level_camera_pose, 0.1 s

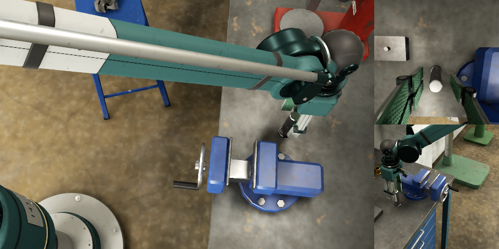R 279 856 379, 0 100 0, -12 0 -99, 65. Camera 957, 0 92 39, 100 1 0
R570714345500600500488500401065

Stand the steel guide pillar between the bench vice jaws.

R570715345500600500488500401025
